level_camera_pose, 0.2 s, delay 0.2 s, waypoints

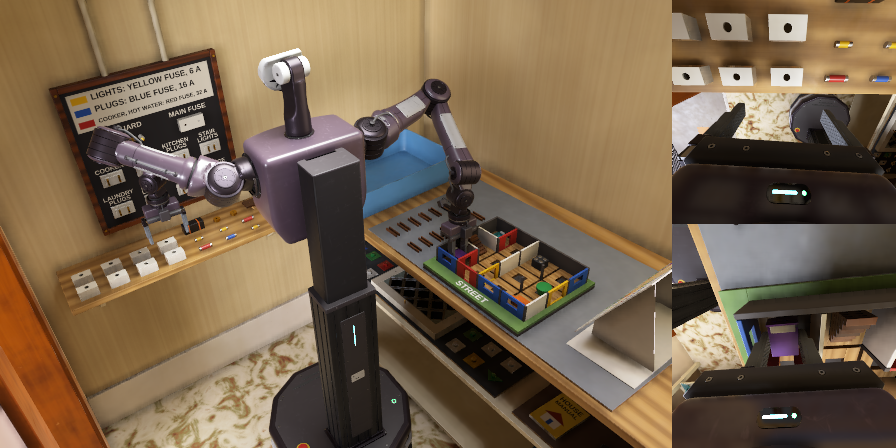R 305 1121 1457, 0 100 -6, 84 3 55, 39. L -643 1038 1548, 0 100 0, 88 0 48, 110. Base. Camera 1189, -4 56 83, 100 8 0
R576780614500600494584503555039 L339759637500600500588500548110 B500500500

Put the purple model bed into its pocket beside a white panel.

R576783615500600494584503555000 L339760637500600500588500548110
